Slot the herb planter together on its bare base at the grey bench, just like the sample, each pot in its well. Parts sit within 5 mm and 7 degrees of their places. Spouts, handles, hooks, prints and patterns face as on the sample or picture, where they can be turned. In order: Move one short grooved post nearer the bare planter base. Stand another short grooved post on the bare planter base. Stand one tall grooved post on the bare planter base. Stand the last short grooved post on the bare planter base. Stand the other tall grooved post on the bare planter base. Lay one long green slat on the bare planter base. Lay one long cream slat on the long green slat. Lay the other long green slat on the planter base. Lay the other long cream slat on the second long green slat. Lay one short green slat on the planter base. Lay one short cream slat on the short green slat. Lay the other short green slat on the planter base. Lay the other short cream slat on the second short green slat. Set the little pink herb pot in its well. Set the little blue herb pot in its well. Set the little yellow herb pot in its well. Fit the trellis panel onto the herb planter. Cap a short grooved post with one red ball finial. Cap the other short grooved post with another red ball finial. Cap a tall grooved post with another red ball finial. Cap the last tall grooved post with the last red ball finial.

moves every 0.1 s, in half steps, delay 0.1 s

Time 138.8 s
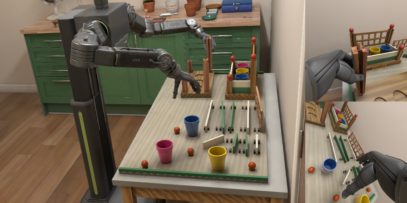C524 R519654611500600500590500543080t513490603i518589604m503590605r489590602l476588586e431590577 L568672805499579438401508512020t513477605i518445607m503445608r492466556l482467550e475635817

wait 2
L498502501
L496508502499500498500
L496510502
L497510499
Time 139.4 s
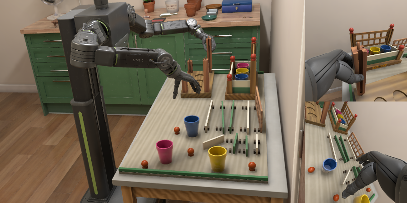C524 R519654611500600500590500543080t513490603i518589604m503590605r489590602l476588586e431590577 L568673805499579438401508512020t513477605i518445607m503445608r492466556l482467550e474636817

L497510499
L497510499
L497512499
L497514499
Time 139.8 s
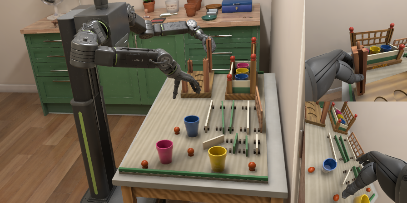C524 R519654611500600500590500543080t513490603i518589604m503590605r489590602l476588586e431590577 L568674805500578438401509512020t514477605i519445607m504444608r492466556l482467550e475636816

L498518501t498497499
L498520501t497496498
L498522501t497493498
L497518499t497487497
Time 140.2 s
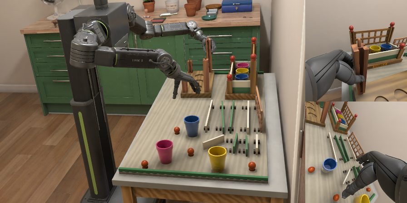C524 R519654611500600500590500543080t513490603i518589604m503590605r489590602l476588586e431590577 L568677805499578438401509512021t513481605i518448606m504448607r492466556l482467550e475637815

Lt498480496
Lt499475494
hold
hold
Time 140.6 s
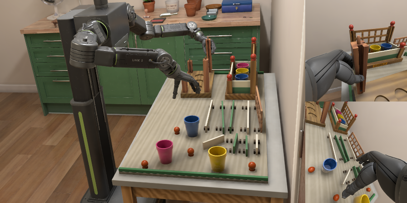C524 R519654611500600500590500543080t513490603i518589604m503590605r489590602l476588586e431590577 L568678805500578438401509512020t513478605i519445607m504445608r492466556l482467550e475638815

hold
Lt498499499i500506499m500506498
Lt500501500i500501500m500501500
Lt500501500i500499500m500499500
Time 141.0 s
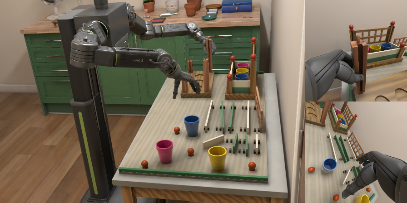C524 R519654611500600500590500543080t513490603i518589604m503590605r489590602l476588586e431590577 L568678805500579438401509512021t513479605i519445607m504445608r492466556l482467550e475638815

Lt501500500m500498500
Lt500501500i499498500m500498500
Li499497500m500498500
Lt500506499i500492498m500493498
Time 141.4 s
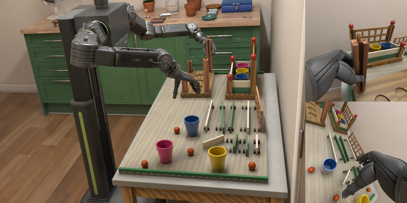C524 R519654611500600500590500543080t513490603i518589604m503590605r489590602l476588586e431590577 L568679805499578438401508512026t513481605i518443607m504443608r492466556l482467550e475638815

Lt500511499i501489498m501490498
Lt500512499i501489498m501489498
Lt500506500m501493499
Lt500501500i501497500
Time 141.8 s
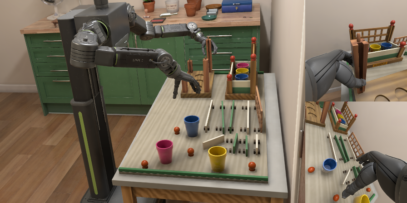C524 R519654611500600500590500543080t513490603i518589604m503590605r489590602l476588586e431590577 L568679805499578438401508512049t513492604i519430605m505431606r492466556l482467550e475638815

Li501500500
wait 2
L498486510
L498472521
L498462529
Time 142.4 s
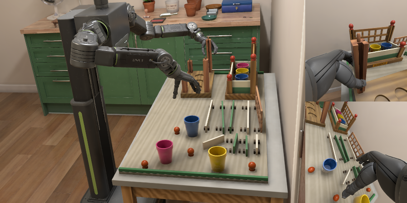C524 R519654611500600500590500543080t513490603i518589604m503590605r489590602l476588586e431590577 L568678805499578438401508512048t513491605i520430605m505430605r492466556l482467550e475638815

L497464528
L498474519
hold
hold
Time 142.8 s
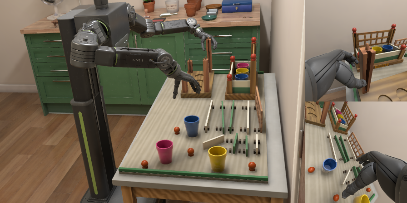C524 R519654611500600500590500543080t513490603i518589604m503590605r489590602l476588586e431590577 L568672810499578438401508512048t513491605i520430605m505430605r492466556l482467550e476635817

hold
L511488506508500498500t500497500i500503500m501503500
L526474512519500498500t500492500i500509500m501509500
L536454516531502495500t500488500i500512500m500512500
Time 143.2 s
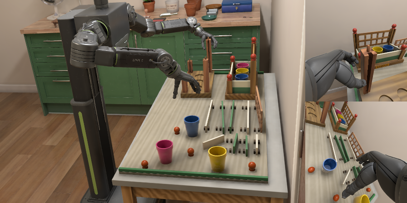C524 R519654611500600500590500543080t513490603i518589604m503590605r489590602l476588586e431590577 L569671811499580440401508512045t513490605i520432605m505432606r492466556l482467550e477634817

L534438517539504493500t500489500i500512500m500513500
L521424512544504491500t500489500i500512500m500513500
L503414507546504490500t500490500i500508500m500506500e478432539
L477406493546502494500t500496500m500506500e458420548
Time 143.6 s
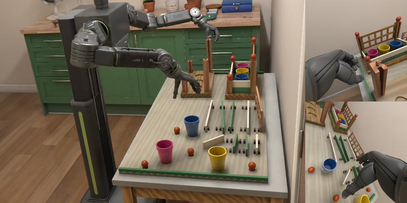C524 R519654611500600500590500543080t513490603i518589604m503590605r489590602l476588586e431590577 L575661815502592461402509516016t513476605i520447605m506448606r492466556l482467550e480627819

L459406477546502499500t500496500i500503500e451424542
L446424450546502503500t500496499m500504499
L447450434542500505500t501485495i499508498m499507496r500500498l500500498
L468492440531498505500t500497499i500502499m500501499r499500500l501500500
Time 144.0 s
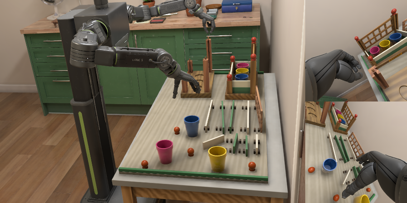C524 R519654611500600500590500543080t513490603i518589604m503590605r489590602l476588586e431590577 L568646811503599488402505519006t513470604i520451605m505452605r492466556l482467550e472614827

L492522460519498502500t499502501i500499500m500498501l500500501
L502530481r500500501l500500501
L502516495503500501500i500498501
hold
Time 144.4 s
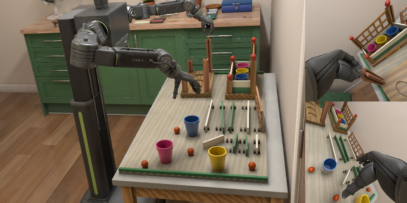C524 R519654611500600500590500543080t513490603i518589604m503590605r489590602l476588586e431590577 L567649804501600500402501519005t512469604i520452605m505452605r492467556l482467550e471611828

hold
hold
L497500499
L497510499499502498500
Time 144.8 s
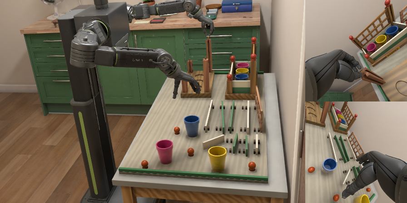C524 R519654611500600500590500543080t513490603i518589604m503590605r489590602l476588586e431590577 L566649804501600501402501519005t512470604i520451605m505452605r492467556l482467550e471611828

L496520500
L496528500
L497532499500502500500
L497530499
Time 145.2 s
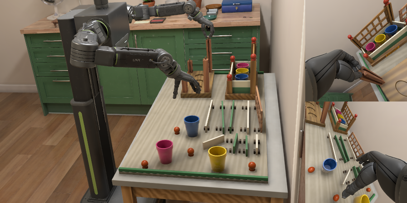C524 R519654611500600500590500543080t513490603i518589604m503590605r489590602l476588586e431590577 L566653804501600500402501520005t512470604i520451605m505452605r492467556l482467550e471613827

L500524500500500500500
L498528501499498503500
L499534503500496504500m500498501
L500536504i501497501
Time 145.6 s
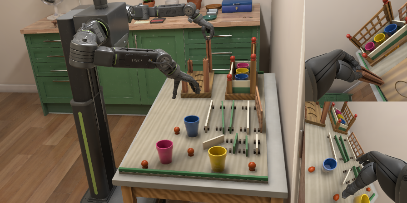C524 R519654611500600501590499543080t513490603i518589604m503590605r489590602l476588586e431590577 L567656803502600500402502519004t512471605i519454604m505453604r492467556l482467550e471613827

L500532504t501499500m501497502
L498526505i501495502m501496502
L495524504
L495524504
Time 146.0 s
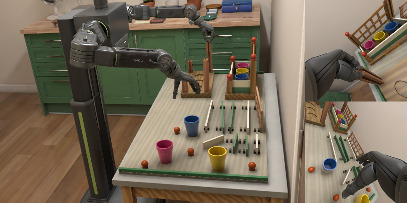C524 R519654611500600500590500543080t513490603i518589604m503590605r489590602l476588586e431590577 L567658804501600500402501518005t513471605i520453605m505453604r492467556l482467550e472613827

L497526503i501495502m500496502
L497526503
L497526503i500495502m500496502
L495528504
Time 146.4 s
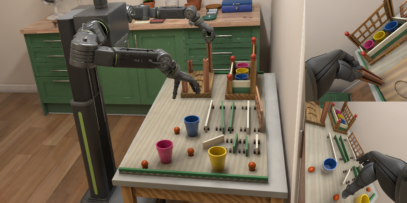C524 R519654611500600501590500543080t513490603i518589604m503590605r489590602l476588586e431590577 L567660804502600500402502518005t513470605i520453605m505452605r492467556l482467550e472613827

L495532504i501494502
hold
Lm500496502
Li502493502
hold
Li502492502m500495502
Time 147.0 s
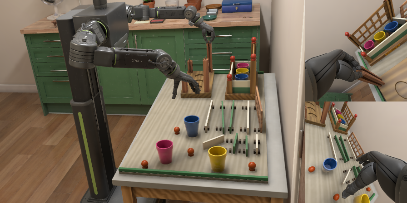C524 R519654611500600501590499543080t513490603i518589604m503590605r489590602l476588586e431590577 L567660803503600500402503518005t513470605i519453605m505452605r492467556l482467550e472613827

L503502505501500502500t500502500i502489502m500493502
L498496505501500506500t500506500i502484501m501488502
L497486503501500506500i501484501m501488502
L505474482501502506500i500489500
L517464457500500504500i499501500m500497500e539470493
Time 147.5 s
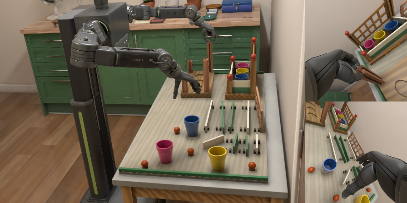C524 R520654611500600500590500543080t513490603i518589604m503590605r489590602l476588586e431590577 L568659804500600500402500518023t513475605i521438606m506441607r492467556l482467550e472613827

L534466427i499507500m499504499e562524471
L548478403i499508500m499506499
L554488383500500500500i500505499m500505499
L549490374500500500500
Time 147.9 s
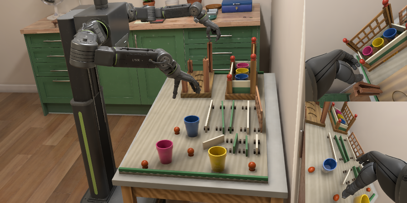C524 R519654611500600500590500543080t513490603i518589604m503590605r489590602l476588586e431590577 L574654791498600500402498518020t513476605i520444606m505444606r492467556l482467550e480615823

L536490369e576538436
L525492367e570510446
L516494367499498498500e565494450
L512498369e564488448
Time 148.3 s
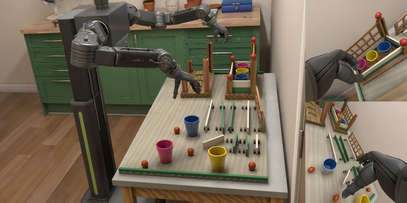C524 R519654611500600500590500543080t513490603i518589604m503590605r489590602l476588586e431590577 L581653768497600501402497518018t513476605i520445605m506445605r492467556l482467550e495624812

L509502368e562486445
L506506370e562480443
L503510369e561478436
L499512370e559474433
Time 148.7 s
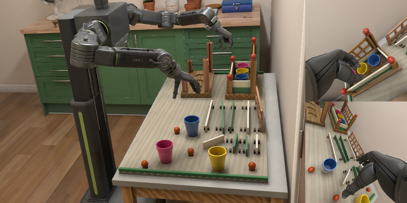C524 R519654611500600500590500543080t513490603i518589604m503590605r489590602l476588586e431590577 L582654744497600500401497517018t513476605i520445605m506445605r492467556l482467550e506621802

L495516370500498500500e558476425
L491520372e554478418
L489524373e547488412
L488528373e539492409
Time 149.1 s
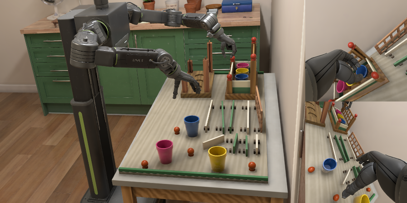C524 R519654611500600500590500543080t513490603i518589604m503590605r489590602l476588586e431590577 L582658717497600501401497516018t513476605i520445605m506445605r492467556l482467550e518616785

L484534375e534498403
L481540379499498498500e524508401
L477550383e516518398
L473556385
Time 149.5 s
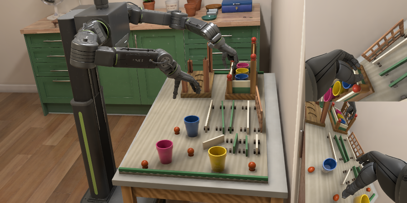C524 R519654611500600500590500543080t513490603i518589604m503590605r489590602l476588586e430590577 L579665695497600501401497515018t513476605i520445605m506445605r492467556l482467550e523617767

L469566391
L466574399
L462584409497498499500
L459592422
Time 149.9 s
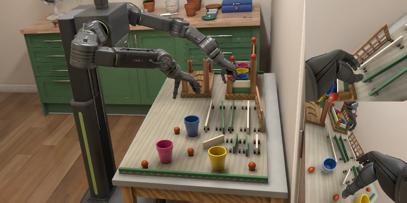C524 R519654611500600500590500543080t513490603i518589604m503590605r489590602l476588586e430590577 L574676678497600501401497515018t513476605i520445605m506445605r492467556l482467550e523622754

L456600434
L456602443e464544426
L463590458
L471570471
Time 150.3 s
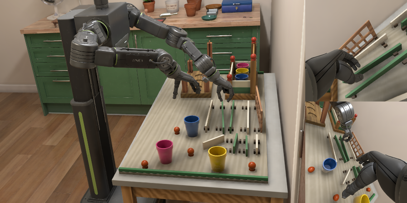C524 R519654611500600500590500543080t513490603i518589604m503590605r489590602l476588586e431590577 L566696665498600500401498514018t513476605i520445605m506445605r492467556l482467550e516632737

L481540487
hold
hold
hold
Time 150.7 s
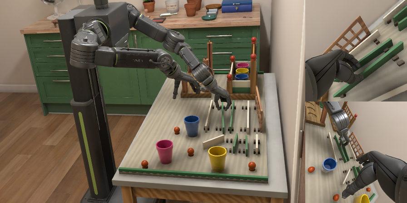C524 R519654611500600500590500543080t513490603i518589604m503590605r489590602l476588586e431590577 L564701663498600500401498514018t513476605i520445605m506445605r492467556l482467550e513634734

hold
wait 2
L500500504
hold
hold
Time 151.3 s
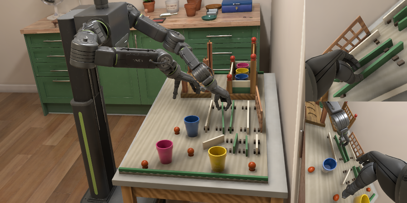C524 R519654611500600500590500543080t513490603i518589604m503590605r489590602l476588586e431590577 L564701663498600500401498514018t513476605i520445605m506445605r492467556l482467550e513634734

hold
L501516502501498497500
L502534499502498495500
L500544500
L498538501
